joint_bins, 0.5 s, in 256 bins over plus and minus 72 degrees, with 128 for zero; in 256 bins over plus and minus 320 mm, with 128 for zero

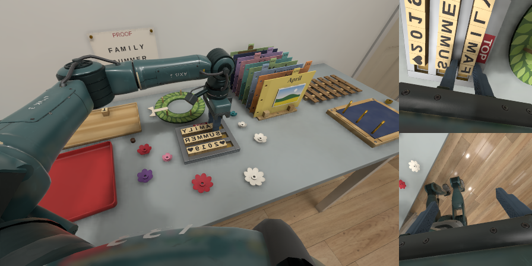R joints -5 131 38 111 -41 96 -139, 318 -269 1135, 0 0 -100, 0 -100 0, 110. L joints 81 29 -85 81 -98 91 0, 527 141 830, -1 2 -100, 79 61 1, 30. Torso joints 306. Base. Head 21 46. Camera 105 29 1236, 65 25 -71, 36 -93 0

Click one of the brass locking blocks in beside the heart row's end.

128 128 128 128 128 128 128 255 133 129 130 129 131 133 129 69 128 128 128 128 128 128
